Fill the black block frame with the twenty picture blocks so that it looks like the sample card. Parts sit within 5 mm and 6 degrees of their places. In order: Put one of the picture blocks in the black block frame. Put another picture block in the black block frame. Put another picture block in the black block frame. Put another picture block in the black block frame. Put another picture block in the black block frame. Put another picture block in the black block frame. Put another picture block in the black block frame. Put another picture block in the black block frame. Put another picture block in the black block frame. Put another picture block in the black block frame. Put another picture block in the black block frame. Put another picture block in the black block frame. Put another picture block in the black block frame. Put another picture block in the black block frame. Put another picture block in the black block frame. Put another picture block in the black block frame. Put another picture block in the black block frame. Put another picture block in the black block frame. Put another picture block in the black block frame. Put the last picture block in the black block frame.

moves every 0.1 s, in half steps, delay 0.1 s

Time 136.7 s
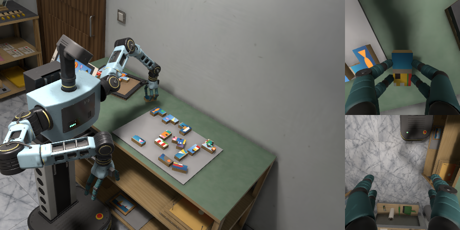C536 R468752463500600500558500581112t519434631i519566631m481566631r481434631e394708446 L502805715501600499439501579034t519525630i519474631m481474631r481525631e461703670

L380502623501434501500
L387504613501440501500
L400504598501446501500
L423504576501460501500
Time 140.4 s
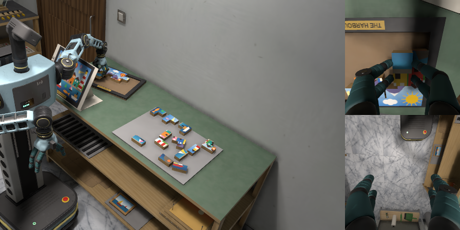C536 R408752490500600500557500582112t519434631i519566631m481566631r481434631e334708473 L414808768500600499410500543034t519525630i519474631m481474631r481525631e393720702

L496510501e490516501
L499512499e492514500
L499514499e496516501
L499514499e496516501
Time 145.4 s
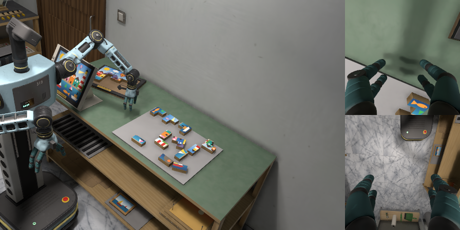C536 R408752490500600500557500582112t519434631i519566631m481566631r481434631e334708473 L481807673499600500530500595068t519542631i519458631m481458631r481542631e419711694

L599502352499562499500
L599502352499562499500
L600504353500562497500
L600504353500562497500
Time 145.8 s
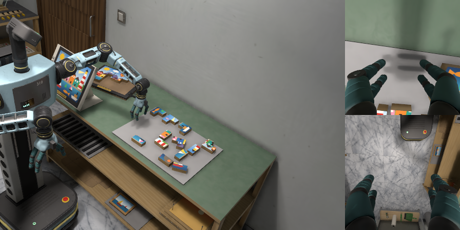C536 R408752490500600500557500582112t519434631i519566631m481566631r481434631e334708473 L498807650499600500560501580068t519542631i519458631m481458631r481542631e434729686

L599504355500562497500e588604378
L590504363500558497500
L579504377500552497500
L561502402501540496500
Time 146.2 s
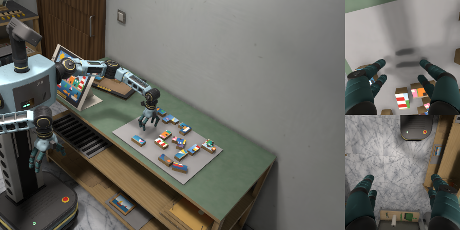C536 R408752490500600500557500582112t519434631i519566631m481566631r481434631e334708473 L513808629499600499582502557069t519542631i519458631m481458631r481542631e447744667

L542504431501530496500
L525502459
hold
hold
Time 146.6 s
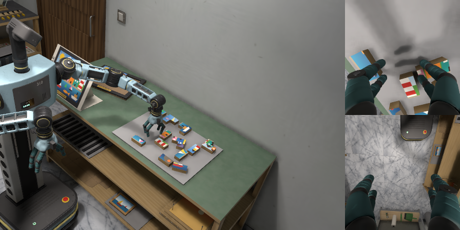C536 R408752490500600500557500582112t519434631i519566631m481566631r481434631e333708472 L518809620499600500589501546069t519542631i519458631m481458631r481542631e451746657

hold
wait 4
L497498503
hold
hold
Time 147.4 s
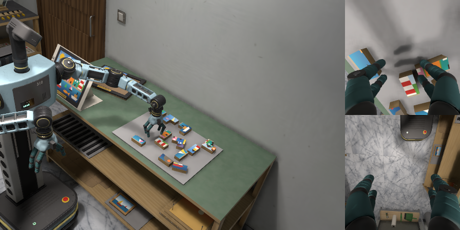C536 R408752490500600500557500582112t519434631i519566631m481566631r481434631e334708472 L519809620500600500589500546069t519542631i519458631m481458631r481542631e451746657

hold
hold
B506503500
B516507500
B529513500
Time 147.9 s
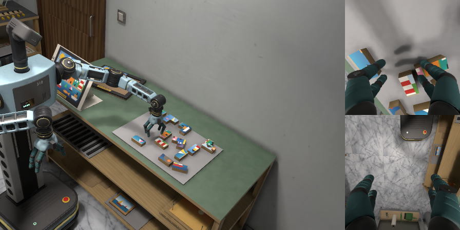C536 R409751490500600500557500582112t519434631i519566631m481566631r481434631e337708472 L521808620501600500589499546069t519542631i519458631m481458631r481542631e454746656

B539517501
B546521501
B549522501
B548522501
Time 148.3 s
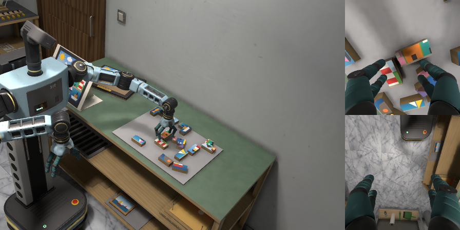C536 R431752486499600500557500582112t519434631i519566631m481566631r481434631e357708468 L542809616500600500589500546069t519542631i519458631m481458631r481542631e474746652

B543520501
B535516500
B525511500
B512505500
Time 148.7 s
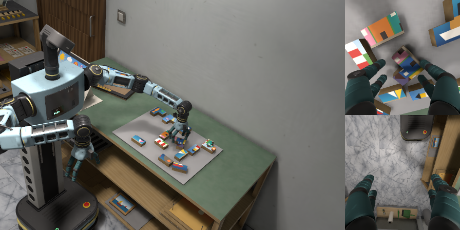C536 R448752483499600500557500582112t519434631i519566631m481566631r481434631e372708465 L558810614500600500589500546069t519542631i519458631m481458631r481542631e490746650

hold
hold
hold
hold
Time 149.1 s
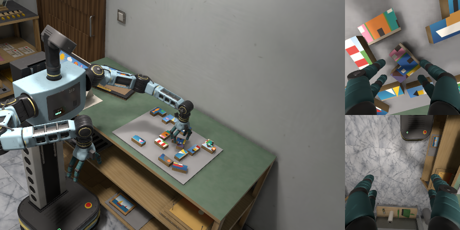C536 R446752483500600500557500582112t519434631i519566631m481566631r481434631e373708465 L557808614501600500589499546069t519542631i519458631m481458631r481542631e490746650

hold
hold
hold
hold
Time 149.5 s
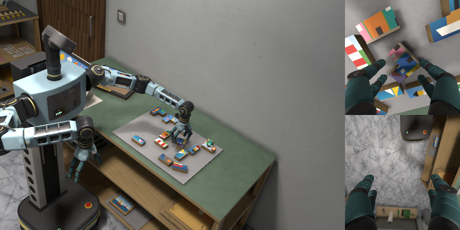C536 R448752483500600500557500582112t519434631i519566631m481566631r481434631e374708465 L558809614500600500589500546069t519542631i519458631m481458631r481542631e490746649

L497498500
L499504501
L501510501
L501512504
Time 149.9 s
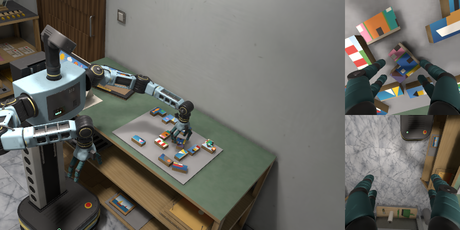C536 R448752483500600500557500582112t519434631i519566631m481566631r481434631e374708465 L558810614500600500589500546069t519542631i519458631m481458631r481542631e490746649

L498512504
L497512503
L496514501
L497514500
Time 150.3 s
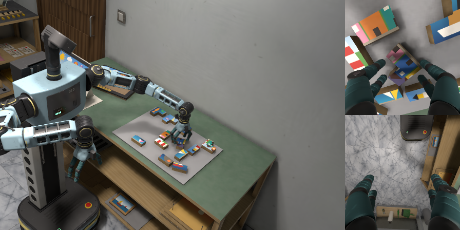C536 R447752483500600500557500582112t519434631i519566631m481566631r481434631e374708465 L559812614500600500589500546069t519542631i519458631m481458631r481542631e490747649

L497514500
L497514500
R497500500 L497512500
L497508500
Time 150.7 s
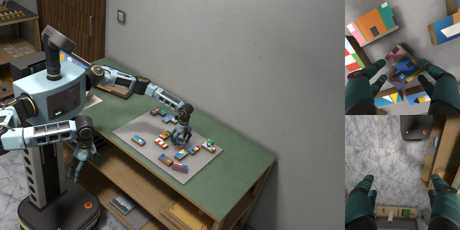C536 R447752483500600500557500582112t519434631i519566631m481566631r481434631e374708465 L559815614500600500589500546069t519542631i519458631m481458631r481542631e490748648

L497504500
hold
Lt500493500i500507500m500507500r500493500
Lt500488500i500512500m500512500r500489500
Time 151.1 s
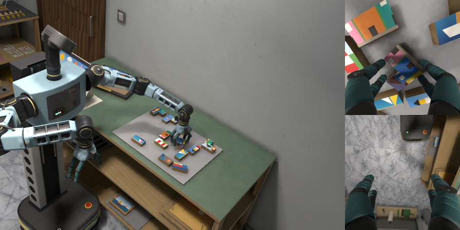C536 R447752483500600500557500582112t519434631i519566631m481566631r481434631e374708465 L559815614500600500589500546067t519541631i519459631m481459631r481541631e490748648

Lt500488500i500512500m500512500r500489500
Lt500499500i500503500m500503500r500497500
Lt500497499i500509499m500509499r500491499
Lt500493499i500515498m500515498r500485498
hold
Lt500492499
Li500513498m500513498
hold
Lt499493499
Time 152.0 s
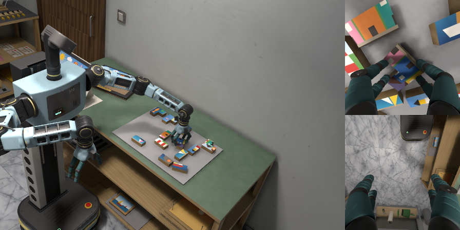C536 R448752483500600500557500582112t519434631i519566631m481566631r481434631e374708465 L559815614500600500589500546055t519536631i519464631m481465631r481537632e490748648

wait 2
L497486500
L497472500
L497454500
L496442501500498500500
L488448514500490500500
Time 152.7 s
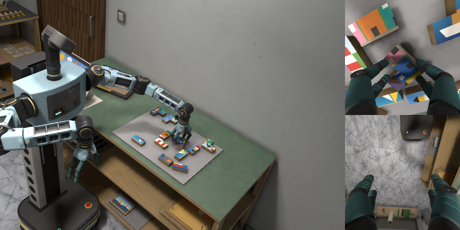C536 R448752483500600500557500582112t519434631i519566631m481566631r481434631e374708465 L559811614500600500589500546055t519536631i519464631m481465631r481537632e490746649

L477462533500480500500
L456476561500462500500
L439484589499446501500
L421486617499430501500
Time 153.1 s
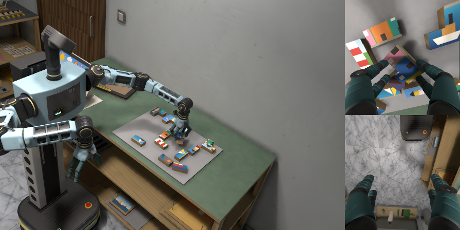C536 R448752483500600500557500582112t519434631i519566631m481566631r481434631e374708465 L554805621501600500580499560055t519536631i519464631m481465631r481537632e487743660

L408488635499420501500
L399488646500412503500
L396490649500408503500
L395492651500406503500
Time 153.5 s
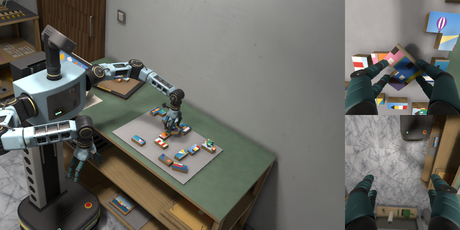C536 R447752483500600500557500582112t519434631i519566631m481566631r481434631e374708465 L542804640501600500552499586055t519536631i519465631m481465631r481537632e474729678

L395494651499406501500e407382556
L396494652499406501500
L396496652499406501500
L395496653499406501500
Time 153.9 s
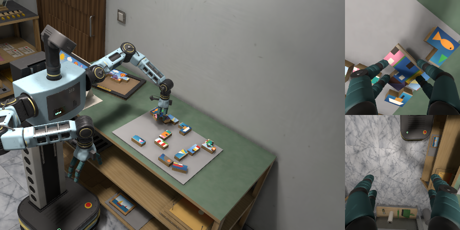C536 R447752483500600500557500582112t519434631i519566631m481566631r481434631e374708465 L526804663501600500504500600055t519536631i519465631m481465631r481537632e459711686

L395498653500406503500
L398496653500406503500
L396496652501408501500e432460507
L398496651500408500500e436474509
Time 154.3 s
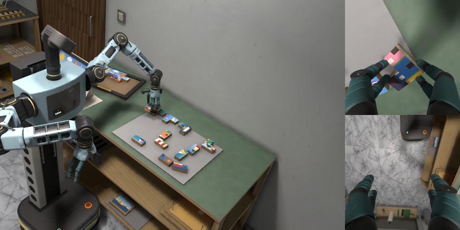C536 R447752483500600500557500582112t519434631i519566631m481566631r481434631e374708465 L508804690500600500450500586055t519536631i519465631m481465631r481537632e447701687

L396498652500408500500e442484509
L396500652500408500500e450494509
L396500652501408501500e459504509
L396500652501408501500e464514512
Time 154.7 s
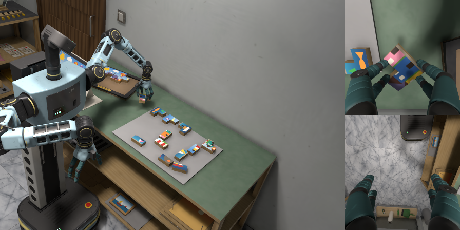C536 R447752483500600500557500582112t519434631i519566631m481566631r481434631e374708465 L494804711501600499418501557055t519536631i519465631m481465631r481537632e439700689

L396502649501408501500e471524514
L396502649501408501500e477536516
L398502648503410500500e485548519
L407502637503416500500e494556520
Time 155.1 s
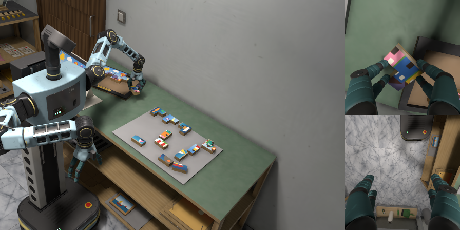C536 R448752483500600500557500582112t519434631i519566631m481566631r481434631e374708465 L478805734500600499401500510055t519536631i519465631m481465631r481537632e434705691

L418502620503426500500e500560517
L437502591501444501500
L456502564501460501500
L475502535
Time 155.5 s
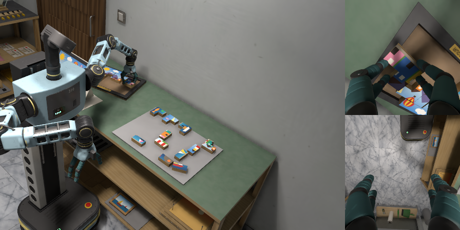C536 R447752483500600500557500582112t519434631i519566631m481566631r481434631e374708465 L466805752500600499404500471055t519536631i519465631m481465631r481537632e434714694

L488500517
L494500506503496500500
hold
L497498500
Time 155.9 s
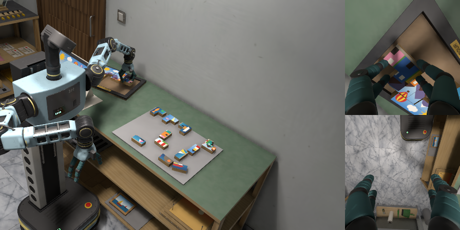C536 R447752483500600500557500582112t519434631i519566631m481566631r481434631e374708465 L464806755500600500406500465055t519536631i519465631m481465631r481537632e434716694

hold
B499500500
B492498500
B478496500
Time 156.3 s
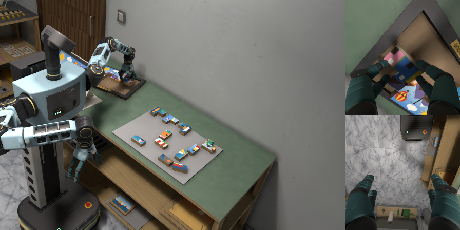C536 R447753483499600500557500582112t519434631i519566631m481566631r481434631e373708465 L463806756500600500406500465055t519536631i519465631m481465631r481537632e433715694

B462493500
B450490500
B444489500
B444489500
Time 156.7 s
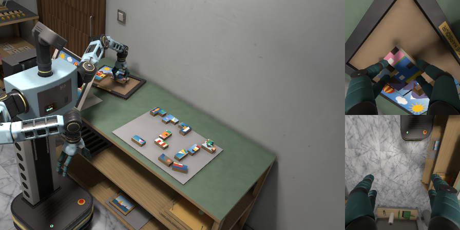C536 R425751493500600500557500582112t519434631i519566631m481566631r481434631e354708473 L441805765501600500406501465055t519536631i519465631m481465631r481537632e415715702

B450490500
B461492500
B475495500
hold
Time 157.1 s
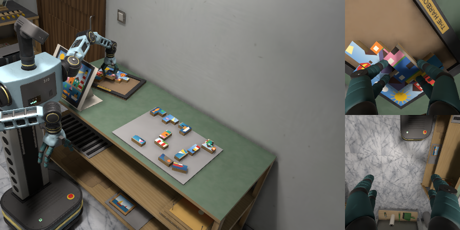C536 R411751499500600500557500582112t519434631i519566631m481566631r481434631e339708480 L428806771501600500406501465055t519536631i519465631m481465631r481537632e400715709

hold
hold
hold
Li501513498m501513498r501486497
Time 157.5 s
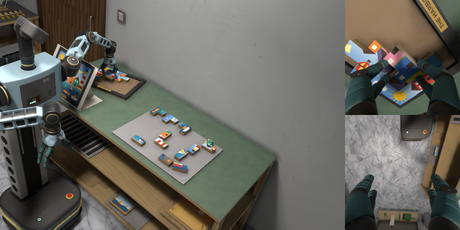C536 R414752498499600500557500582112t519434631i519566631m481566631r481434631e339708480 L430806771500600500406500465055t519536631i519465631m481465631r481537632e400715709

hold
hold
hold
hold
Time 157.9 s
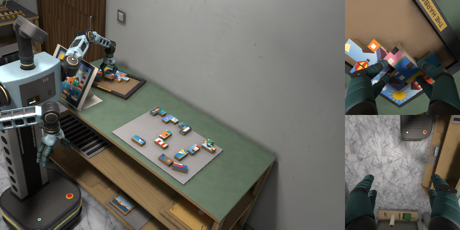C536 R413752498500600500557500582112t519434631i519566631m481566631r481434631e339708480 L429806771500600500406500465055t519536631i519465631m481465631r481536631e400715709

Li501513498m501513498r501486498
hold
hold
L499500499
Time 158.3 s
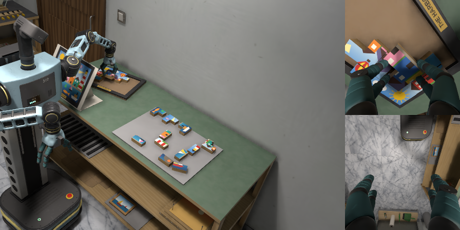C536 R413752498500600500557500582112t519434631i519566631m481566631r481434631e339708480 L429806771500600500406500465055t519536631i519465631m481465631r481536631e400715709

L499504496i501513498m501513498r501486498
L499508493i501513498m501513498r501486498
L499510490i501513498m501513498r501486498
L499510493i501513498m501513498r501486498
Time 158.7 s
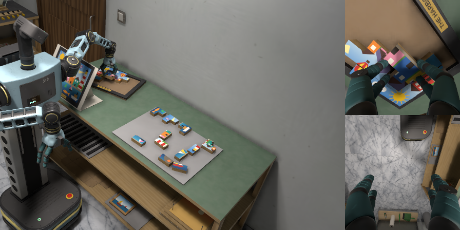C536 R413752498500600500557500582112t519434631i519566631m481566631r481434631e339708480 L429807770500600500406500465055t519536631i519465631m481465631r481536631e400715709

L499510496i501513498m501513498r501486498
L499512499i501513498m501513498r501486498
L499512499i501513498m501513498r501486498
L499514499i501513498m501513498r501486498
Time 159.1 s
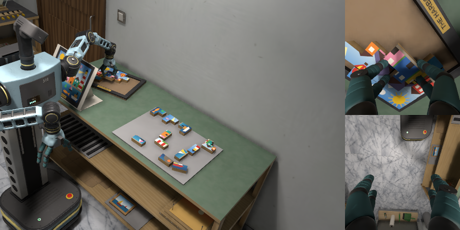C536 R413752498500600500557500582112t519434631i519566631m481566631r481434631e339708480 L429809770500600500406500465055t519536631i519465631m481465631r481536631e400716709

L499514499i501513498m501513498r501486498
L499514499i501513498m501513498r501486498
L497510503i501513498m501513498r501486498
L494506506i501513498m501513498r501486498
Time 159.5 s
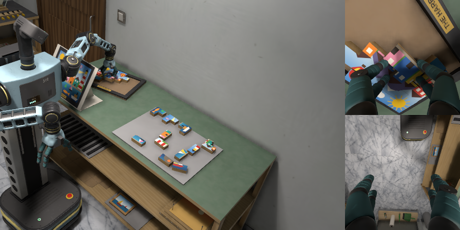C536 R413752498500600500557500582112t519434631i519566631m481566631r481434631e339708480 L429811770500600500406500465055t519536631i519465631m481465631r481536631e400718710

L494502508i501513498m501513498r501486498
Li501513497m501513497r501486498
Lt499494500i501510499m501511499r501489499
Lt500498500i500504500m500504500r500496500
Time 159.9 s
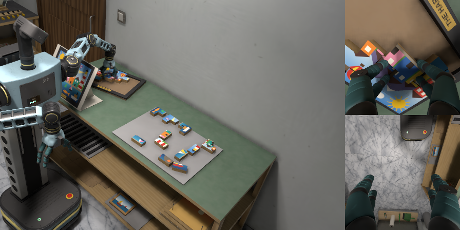C536 R413752498500600500557500582112t519434631i519566631m481566631r481434631e339708480 L429812771500600500406500465057t519536631i519464631m481464631r481537631e401720710

Lt500501500i500499500m500499500r500501500
Lt500503500i500497500m500497500r500503500
Lt500504500i500496500m500496500r500504500
hold
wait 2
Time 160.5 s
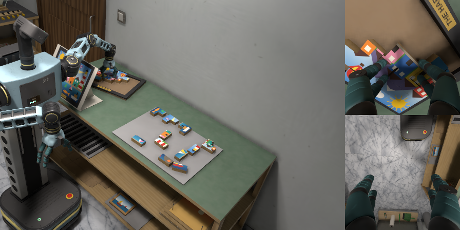C536 R413752498500600500557500582112t519434631i519566631m481566631r481434631e339708480 L429812771500600500406500465064t519540631i519460631m481460631r481541631e401720710

Lm500499500
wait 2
L497492497
L499486496500502500500t499495500i500506500m500505500r500494500
L505482487500510500500i500510500r500490500
L513482476500522500500t500495500i500505500m500505500r500494500
L526484455500540500500t500495500i500505500m500505500r500495500
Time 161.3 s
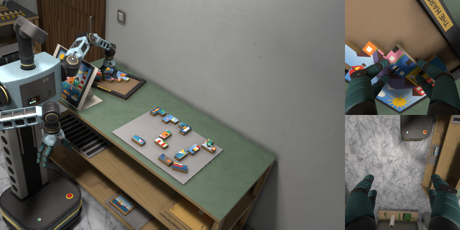C536 R413752498500600500557500582112t519434631i519566631m481566631r481434631e339708480 L429810769500600500405500469053t518536631i519466631m481464631r481534631e400717709

L538486436500560500500t500495500i500503500m500505500r500496500
L551486418500578500500t500499500i500502500m500502500r500498500
L560488404499590499500t500496499i500508499m500507499r500492499e492452489
L566488395499596499500t500499500i500501500m500501500r500499500e496460490
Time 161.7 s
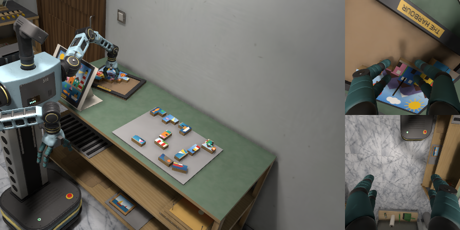C536 R413752498500600500557500582112t519434631i519566631m481566631r481434631e339708480 L438808756500600501401500511044t519531631i519471631m481469631r481529631e400708708

L567492391497600500500t500496499i500506499m500506499r500494499e496468490
L567492391500602500500t500500501i500498500m500499500r500502500e503474492
L567494391499602501500
L567494391499602499500t500501500
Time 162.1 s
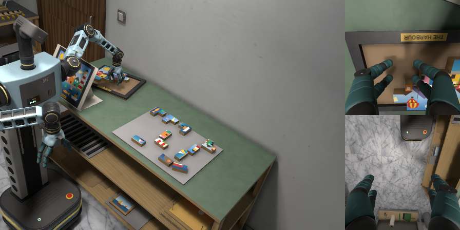C536 R413752498500600500557500582112t519434631i519566631m481566631r481434631e339708480 L448807742500600501417499556043t519530631i519471631m481470631r481529631e400703706

L567496391497602500500m500499500
L567496391499602499500
L567498391499602499500e524508499
L567498391499602499500e525514501
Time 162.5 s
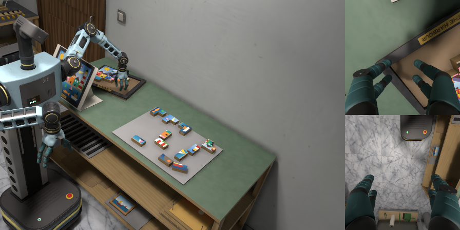C536 R413752498500600500557500582112t519434631i519566631m481566631r481434631e339708480 L459806725500600501459499591044t519530631i519470631m481469631r481530631e403702705

L567498391500602500500e531518501
L566498392500602500500e538522499
L566500392500602500500
L566500392499602499500
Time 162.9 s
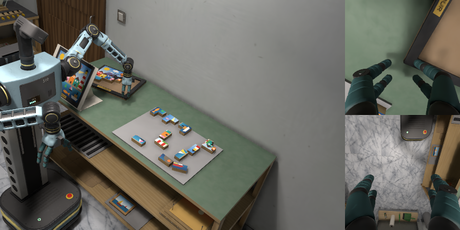C536 R413752498500600500557500582112t519434631i519566631m481566631r481434631e339708480 L470806708500600501514499599044t519530631i519470631m481469631r481530631e409705705

L567500391499600499500
L567500391499600499500
L567500391500600500500
L567500391500602500500
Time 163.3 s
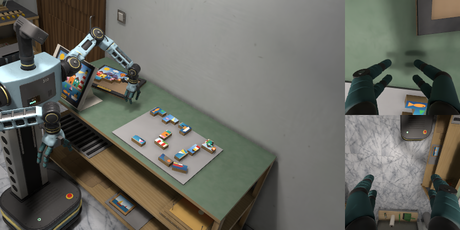C536 R413752498500600500557500582112t519434631i519566631m481566631r481434631e339708480 L481807692500600501563500577044t519530631i519470631m481469631r481530631e418710704

L567500391500602500500
L566502392499602499500
L566502392499602499500
L566504392499600499500
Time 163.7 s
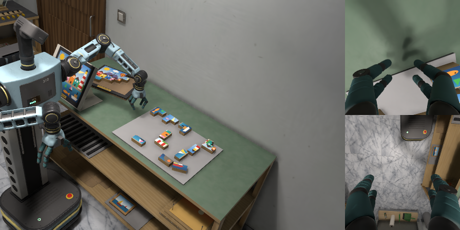C536 R413752498500600500557500582112t519434631i519566631m481566631r481434631e339708480 L492807675500600501595500532044t519530631i519470631m481469631r481530631e428719701

L567504391499600499500
L567504391499600499500
L566504392499600499500
L560504401501594499500
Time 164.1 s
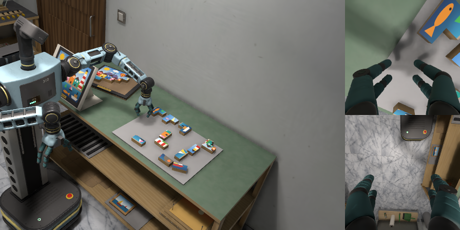C536 R413752498500600500557500582112t519434631i519566631m481566631r481434631e339708480 L503808658499600500598501478044t519530631i519470631m481469631r481530631e439730693

L551504412500582497500e554552437
L540504432500562497500e541536447
L526504452500544497500e531522460
L513504473501526499500
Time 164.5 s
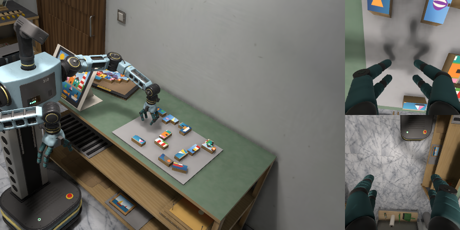C536 R413752498500600500557500582112t519434631i519566631m481566631r481434631e339708480 L511809646499600500582501443044t519530631i519470631m481469631r481530631e446737685

hold
hold
L499498499
L499498499499500499500
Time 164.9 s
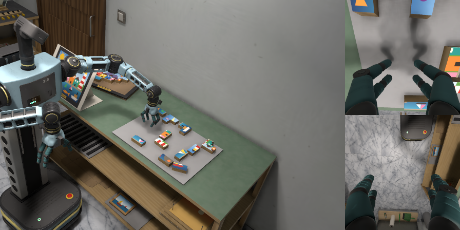C536 R413752498500600500557500582112t519434631i519566631m481566631r481434631e339708480 L512810645500600501579501438044t519530631i519470631m481469631r481530631e447738683

hold
hold
B501500500
B507501500
B519502500
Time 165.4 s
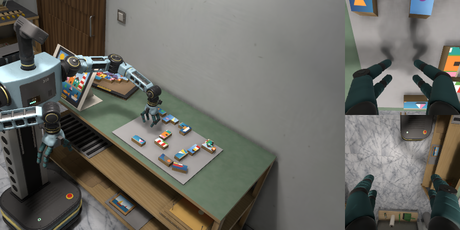C536 R413752498500600500557500582112t519434631i519566631m481566631r481434631e340708480 L512809644500600500579500438044t519530631i519470631m481469631r481530631e448738683

L501500499 B532503501
B542503501
B547504501
B547504500
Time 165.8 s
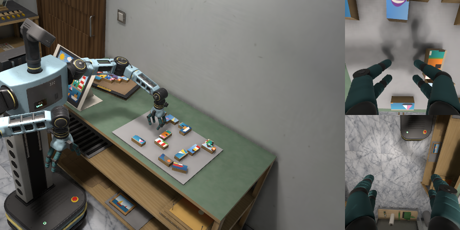C536 R431752488499600500557500582112t519434631i519566631m481566631r481434631e354708472 L529810635500600500579500438044t519530631i519470631m481469631r481530631e462738675

B542503500
B533502500
B520502501
hold
